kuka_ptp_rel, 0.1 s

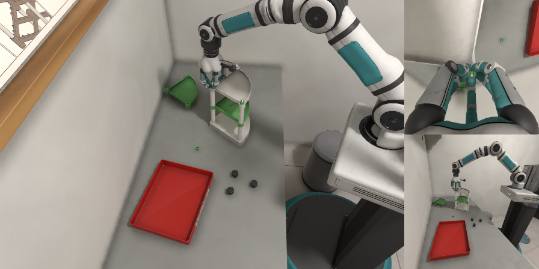R joints 6 45 75 0 59 -36, 705 -72 271, 0 0 -100, 87 49 0, 13, tips 0 -14 146, 13 -4 146, 9 12 146, -9 12 146, -13 -4 146. Torso joints 706. Base. Camera 233 787 1110, 34 -54 -77, -88 -48 -5

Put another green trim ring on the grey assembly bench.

GRIP(0.1)
SET_thumb({thumb_x 0.0, thumb_y 1.1, thumb_z -0.9})
SET_index({index_x -1.0, index_y 0.0, index_z -1.0})
SET_middle({middle_x -1.0, middle_y -1.0, middle_z -1.0})
SET_ring({ring_x 1.0, ring_y -1.0, ring_z -1.0})
SET_little({little_x 1.0, little_y 0.0, little_z -0.9})
